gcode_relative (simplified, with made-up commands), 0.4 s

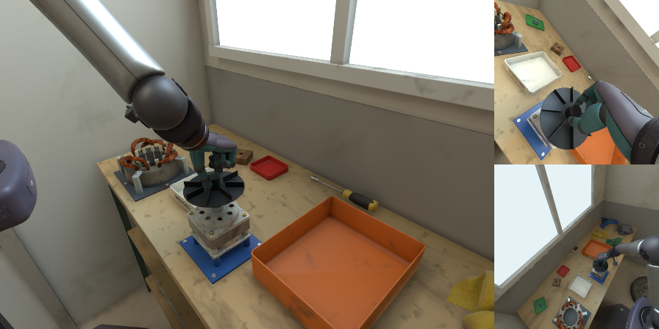R 459 -211 1028, 0 0 -100, 92 38 0, 9, tips 15 30 124, 15 64 125, 7 45 63, -10 42 56, -22 41 51. Base. Camera 217 -658 1360, 52 68 -51, 78 -63 -5

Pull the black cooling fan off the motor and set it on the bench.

G91 G1 X-0.1 Y-0.1 Z6.6 A0.0 B0.0 C0.0 S0.0
